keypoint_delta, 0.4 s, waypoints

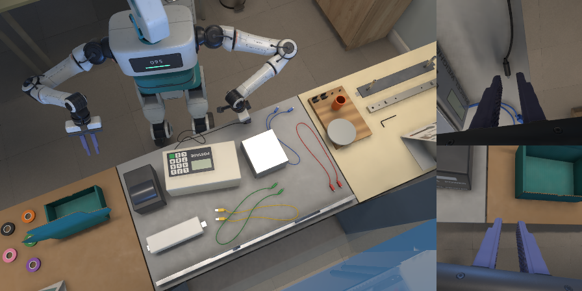R -557 1248 428, -5 90 -43, -95 -18 -26, 24. L 122 1397 651, 28 95 10, -34 0 94, 24. Base. Camera 1458, -1 94 34, 100 1 0

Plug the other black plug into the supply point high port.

R500500500 L507544499499501498499501498 B500500500
